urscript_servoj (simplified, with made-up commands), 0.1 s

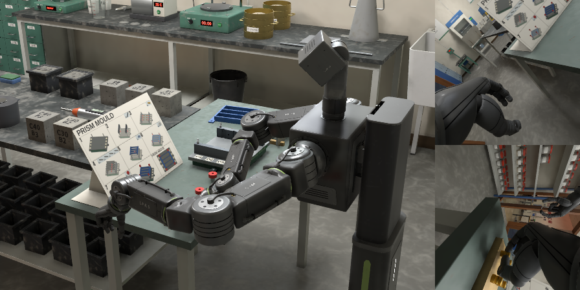R joints 76 -2 -108 98 12 -68 33, 469 167 821, 72 -19 -67, 26 97 0, 1, tips 15 28 90, 16 46 91, 5 36 60, -8 34 54, -18 33 49. L joints 76 79 -81 98 84 -49 5, 533 407 897, 0 0 -100, -97 26 0, 34, tips 13 -16 104, 20 -62 105, 6 -63 106, -9 -34 55, -18 -33 50. Torso joints 655. Base. Camera -427 1540 1815, 44 -80 -41, -88 -48 -1
right: servoj([1.3322, -0.0279, -1.8869, 1.7132, 0.2177, -1.1945, 0.5774])
right: rq_move(253)
right: set_thumb([0.015, 0.028, 0.090])
right: set_index([0.016, 0.046, 0.091])
right: set_middle([0.005, 0.036, 0.060])
right: set_ring([-0.008, 0.034, 0.054])
right: set_little([-0.018, 0.033, 0.049])
left: servoj([1.3348, 1.3816, -1.4200, 1.7039, 1.4683, -0.8480, 0.0798])
left: rq_move(147)
left: set_thumb([0.013, -0.016, 0.104])
left: set_index([0.020, -0.062, 0.105])
left: set_middle([0.006, -0.063, 0.106])
left: set_ring([-0.009, -0.034, 0.055])
left: set_little([-0.018, -0.033, 0.050])
set_torso([0.655])
set_base([0.000, 0.000, 0.0000])

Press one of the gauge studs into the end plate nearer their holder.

right: set_thumb([0.016, 0.037, 0.086])
right: set_index([0.017, 0.038, 0.087])
right: set_middle([0.005, 0.036, 0.057])
right: set_ring([-0.008, 0.034, 0.052])
right: set_little([-0.017, 0.033, 0.047])
set_base([0.000, 0.000, -0.0001])
